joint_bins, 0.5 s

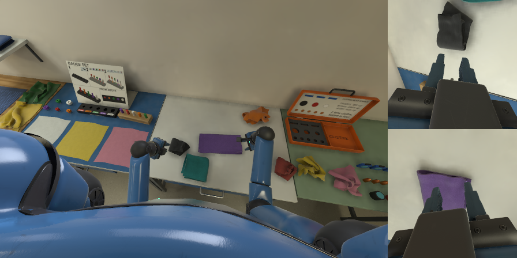R joints 4 6 97 5 -91 64, 523 -230 886, 23 7 -97, -90 -36 -24, 42. L joints 12 -21 130 15 -82 -118, 401 223 943, 48 -17 -86, -82 26 -51, 29. Torso joints 757. Base. Head 10 58. Camera 98 12 1668, 52 9 -85, 17 -98 0

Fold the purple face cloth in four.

124 132 122 123 125 105 113 140 131 128 132 121 117 78 128 128 128 128 128 128
